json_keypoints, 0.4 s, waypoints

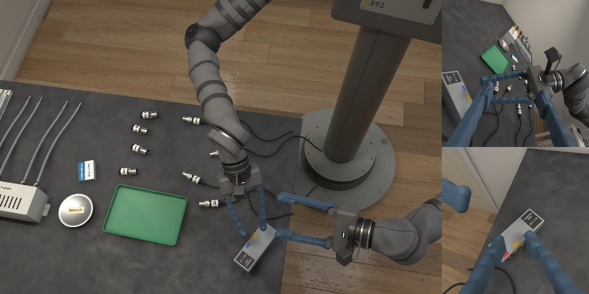R 672 -173 87, 51 40 -76, 61 -79 -1, 34. L 650 -103 187, 5 -97 -26, -70 -21 68, 74. Camera 956 -63 1167, -38 -22 -90, -37 93 -7
{"right": {"points": [610.5, -221.0, 178.1, 655.2, -151.2, 87.2, 688.2, -194.5, 86.5]}, "left": {"points": [644.4, 12.5, 217.4, 616.9, -113.4, 218.7, 682.7, -93.3, 154.6]}}

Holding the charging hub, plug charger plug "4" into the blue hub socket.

{"right": {"points": [602.7, -214.7, 198.5, 655.1, -189.9, 90.0, 652.6, -244.2, 90.0]}, "left": {"points": [644.4, 12.4, 217.3, 617.0, -113.5, 218.5, 682.7, -93.4, 154.4]}}
